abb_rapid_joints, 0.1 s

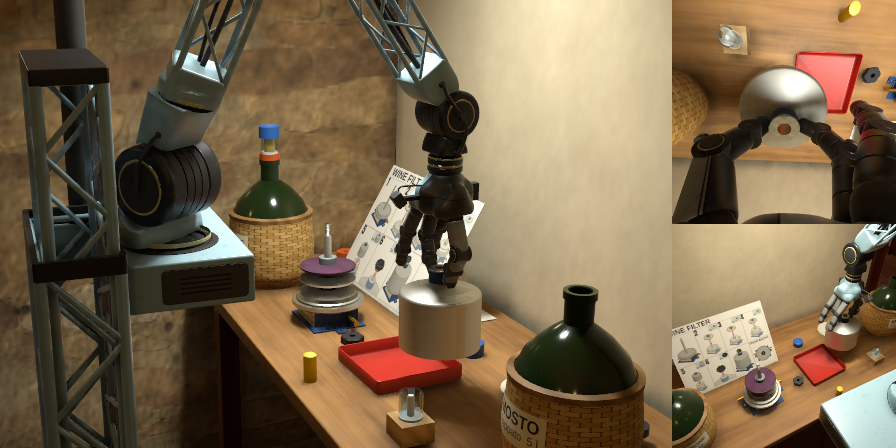R joints 51 21 43 131 -23 35 -85, 512 -106 238, 0 2 -100, -6 100 2, 34, tips 0 -30 175, 30 95 176, 0 27 178, -30 99 175. Torso joints 491. Camera -205 -1573 774, 32 91 -27, 94 -34 0
MoveAbsJ [51.3,20.7,42.6,131.3,-22.6,35.2,-85.1], vmax, fine, tool0;
g_MoveTo 33.5;
Set_thumb [0.0,-29.6,175.4];
Set_index [30.3,95.1,176.4];
Set_middle [0.0,27.2,177.7];
Set_ring [-30.3,99.0,175.1];
Set_torso [491.0];

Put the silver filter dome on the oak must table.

MoveAbsJ [51.8,24.8,38.5,129.6,-27.6,33.1,-86.7], vmax, fine, tool0;
g_MoveTo 19.1;
Set_thumb [0.0,-9.1,168.3];
Set_index [30.3,95.0,176.5];
Set_middle [0.0,-3.8,165.0];
Set_ring [-30.3,98.9,175.1];
